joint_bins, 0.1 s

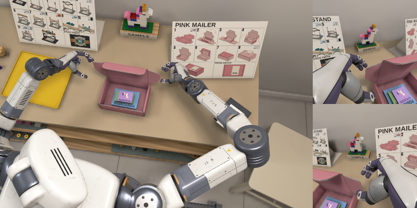R joints 99 52 -129 98 -19 2 168, 603 -162 200, -1 72 -70, 100 3 2, 40, tips 15 19 125, 24 75 126, 6 74 125, -9 40 66, -22 39 59. L joints 18 36 -15 109 55 -61 40, 564 176 191, 3 -64 -76, -100 -3 -1, 66, tips 15 -6 124, 24 -87 125, 7 -87 125, -10 -40 66, -21 -39 60. Torso joints 753. Base. Camera 48 -254 1330, 34 8 -94, 23 -97 0

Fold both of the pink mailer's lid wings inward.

129 128 127 129 128 127 128 107 128 128 128 128 128 128 128 128 128 128 128 128 128 128 128 130 127 129 123 133 130 124 176 128 128 128 128 128 128 128 128 128 128 128 128 128 128 128 128 128 128 128
